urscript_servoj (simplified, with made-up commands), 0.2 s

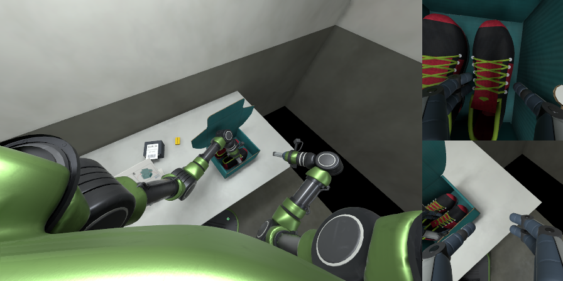R joints 30 -5 123 53 -109 66, 478 -308 1036, 53 3 -85, 7 -100 0, 59, tips 0 -39 145, 12 37 147, -12 37 146. L joints -25 17 69 44 -91 63, 498 -76 847, 13 -19 -97, -71 -70 4, 71, tips 0 45 146, 12 -43 146, -12 -43 147. Torso joints 734. Base. Camera 100 11 1723, 49 9 -87, 18 -98 0
right: servoj([0.5283, -0.0843, 2.1454, 0.9315, -1.9039, 1.1583])
right: rq_move(136)
right: set_thumb([0.000, -0.039, 0.145])
right: set_index([0.012, 0.037, 0.147])
right: set_middle([-0.012, 0.037, 0.146])
left: servoj([-0.4385, 0.2901, 1.2023, 0.7600, -1.5839, 1.1067])
left: rq_move(111)
left: set_thumb([0.000, 0.045, 0.146])
left: set_index([0.012, -0.043, 0.146])
left: set_middle([-0.012, -0.043, 0.147])
set_torso([0.734])
set_base([0.000, 0.000, 0.0000])

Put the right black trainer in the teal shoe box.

right: rq_move(135)
right: set_index([0.012, 0.038, 0.147])
left: servoj([-0.4386, 0.2867, 1.2197, 0.7595, -1.5937, 1.1161])
left: rq_move(110)
left: set_thumb([0.000, 0.047, 0.146])
left: set_index([0.012, -0.041, 0.147])
left: set_middle([-0.012, -0.041, 0.147])
